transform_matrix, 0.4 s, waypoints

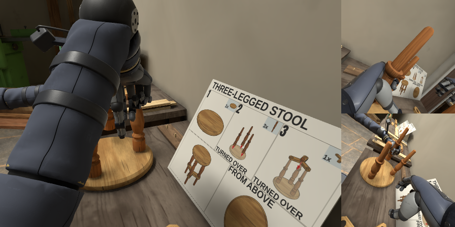R 405 -205 242, 0 0 -100, 50 87 0, 60, tips 15 9 124, 24 84 126, 6 84 125, -10 40 66, -22 39 60. L 468 75 200, 1 -99 -12, -99 1 -15, 44, tips 0 28 112, 19 -31 80, 5 -31 77, -8 -25 78, -19 -30 93. Base. Camera 260 -635 437, 47 80 -37, 86 -51 -2
right matrix: -0.865 0.501 0.002 0.405 0.501 0.865 0.002 -0.205 -0.001 0.003 -1.000 0.242; gripper: 0.060; thumb: 0.015 0.009 0.124; index: 0.024 0.084 0.126; middle: 0.006 0.084 0.125; ring: -0.010 0.040 0.066; little: -0.022 0.039 0.060
left matrix: -0.151 -0.988 0.012 0.468 -0.123 0.006 -0.992 0.075 0.981 -0.152 -0.122 0.200; gripper: 0.044; thumb: 0.000 0.028 0.112; index: 0.019 -0.031 0.080; middle: 0.005 -0.031 0.077; ring: -0.008 -0.025 0.078; little: -0.019 -0.030 0.093
base: 0.000 0.000 0.000

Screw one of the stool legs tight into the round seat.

right matrix: -0.865 0.501 0.003 0.404 0.501 0.865 0.002 -0.205 -0.002 0.003 -1.000 0.242; index: 0.024 0.085 0.126; middle: 0.007 0.084 0.125; ring: -0.010 0.041 0.066; little: -0.020 0.039 0.060
left matrix: -0.159 -0.987 0.013 0.399 -0.118 0.006 -0.993 0.071 0.980 -0.159 -0.118 0.185; thumb: -0.001 0.028 0.113; index: 0.019 -0.030 0.081; middle: 0.005 -0.033 0.072; ring: -0.008 -0.025 0.072; little: -0.015 -0.030 0.093
